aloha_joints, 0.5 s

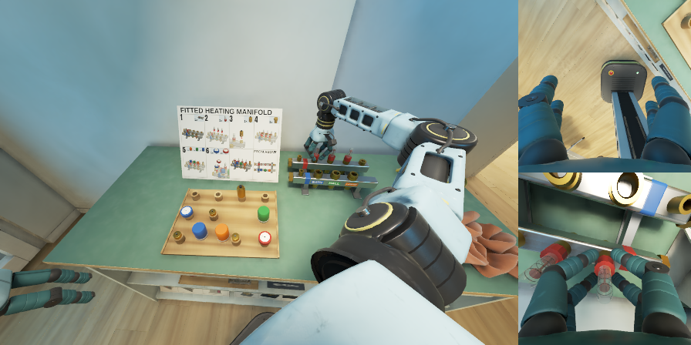R joints 31 92 -34 78 -88 88 109, 385 -607 107, 0 0 -100, 53 85 0, 13, tips 18 -15 131, 19 15 131, -19 15 131, -19 -15 131. L joints 81 54 -61 126 -82 111 -18, 368 183 208, 0 0 -100, 0 -100 0, 112, tips 19 66 131, 19 -66 131, -19 -66 131, -19 66 131. Torso joints 605. Base. Head -41 44. Camera 114 -56 550, 54 -48 -69, -66 -75 0
[1.407, 0.946, -1.063, 2.193, -1.426, 1.930, -0.321, 1.00, 0.019, 0.066, 0.131, 0.019, -0.066, 0.131, -0.019, -0.066, 0.131, -0.019, 0.066, 0.131, 0.539, 1.602, -0.585, 1.362, -1.536, 1.533, 1.905, 0.12, 0.018, -0.015, 0.131, 0.019, 0.015, 0.131, -0.019, 0.015, 0.131, -0.019, -0.015, 0.131, 0.605, 0.000, 0.000, 0.000, -0.720, 0.762]

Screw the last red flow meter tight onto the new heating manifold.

[1.407, 0.946, -1.063, 2.193, -1.426, 1.930, -0.321, 1.00, 0.019, 0.066, 0.131, 0.019, -0.066, 0.131, -0.019, -0.066, 0.131, -0.019, 0.066, 0.131, 0.528, 1.602, -0.574, 1.362, -1.536, 1.534, 0.636, 0.12, 0.018, -0.014, 0.131, 0.019, 0.015, 0.132, -0.019, 0.015, 0.131, -0.019, -0.014, 0.131, 0.605, 0.000, 0.000, 0.000, -0.720, 0.762]
